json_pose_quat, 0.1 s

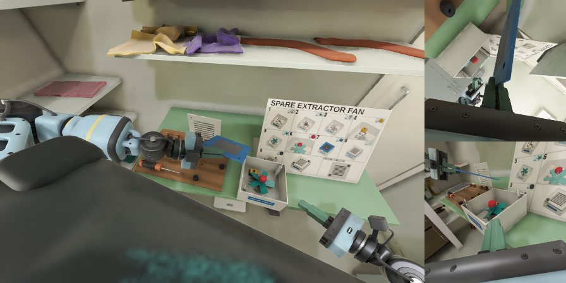R 368 -167 956, 47 84 -26, 87 -49 0, 0. L 388 127 1039, 48 -83 -28, 48 -2 88, 3. Base. Camera 115 32 1418, 61 27 -74, 41 -91 0
{"right": {"position": [0.368, -0.167, 0.956], "rotation": [0.307, -0.685, -0.402, -0.524], "gripper": 0.000}, "left": {"position": [0.388, 0.127, 1.039], "rotation": [0.598, 0.715, 0.360, 0.034], "gripper": 0.003}, "base": [0.000, 0.000, 0.000]}

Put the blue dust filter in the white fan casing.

{"left": {"position": [0.381, 0.076, 1.048], "rotation": [0.613, 0.722, 0.310, 0.078], "gripper": 0.000}}
